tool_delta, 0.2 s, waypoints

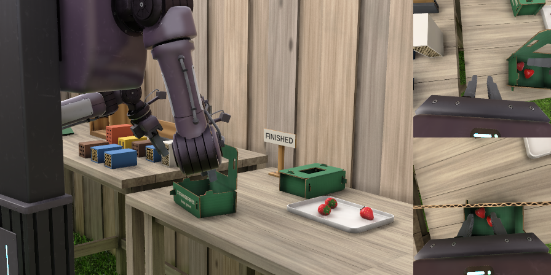R 5 390 1563, 22 95 24, 48 11 -87, 39. L -132 349 1686, 45 87 21, 43 -1 -90, 22. Base. Camera 480, 0 18 98, 100 0 0

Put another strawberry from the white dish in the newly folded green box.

R495539483499500501506 L500500500500500500500 B500500500
